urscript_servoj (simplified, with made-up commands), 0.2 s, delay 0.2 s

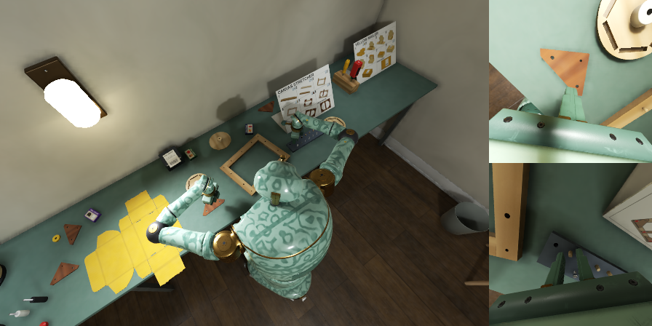R joints 87 72 -82 96 -126 99 -50, 496 -443 818, 0 0 -100, 68 -73 0, 22. L joints 98 50 -91 128 -130 107 86, 415 189 855, 0 1 -100, 68 -74 -1, 0. Torso joints 221. Base. Camera -107 198 1999, 47 -21 -86, -53 -84 -9
right: servoj([1.5099, 1.2616, -1.4285, 1.6733, -2.2056, 1.7266, -0.8703])
right: rq_move(204)
left: servoj([1.7073, 0.8759, -1.5841, 2.2259, -2.2703, 1.8738, 1.4960])
left: rq_move(255)
set_torso([0.221])
set_base([0.000, 0.000, 0.0000])

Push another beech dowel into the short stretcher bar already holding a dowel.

right: servoj([1.4984, 1.2581, -1.4292, 1.6700, -2.2041, 1.7125, -0.8636])
set_base([0.000, 0.000, -0.0001])
